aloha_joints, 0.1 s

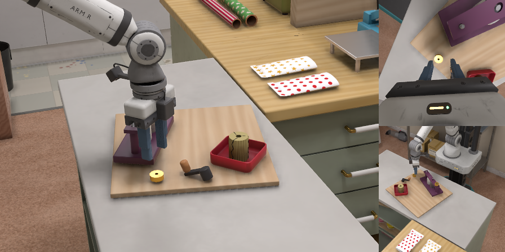R joints 6 19 107 0 53 43, 549 -51 82, 1 0 -100, 75 66 1, 43. Torso joints 416. Camera 299 -1129 708, 26 85 -47, 95 -31 -4
[0.104, 0.334, 1.864, 0.000, 0.932, 0.750, 0.39, 0.416]

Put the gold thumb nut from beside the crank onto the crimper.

[0.128, 0.363, 1.896, -0.004, 0.875, 0.623, 0.39, 0.416]
